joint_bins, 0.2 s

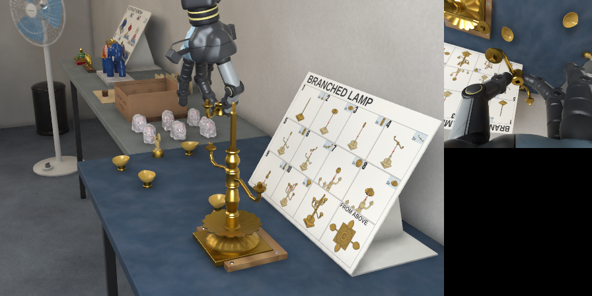R joints 15 38 39 110 -46 32 -52, 720 177 227, 22 7 -97, -25 97 1, 19, tips 0 -23 175, 30 98 175, 0 19 178, -30 95 176. Torso joints 574. Base. Camera 293 -820 522, 37 86 -34, 92 -39 1

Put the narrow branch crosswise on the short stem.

134 113 124 136 139 130 142 8 128 128 128 128 128 128 128 128 128 128 128 128 128 128 128 128
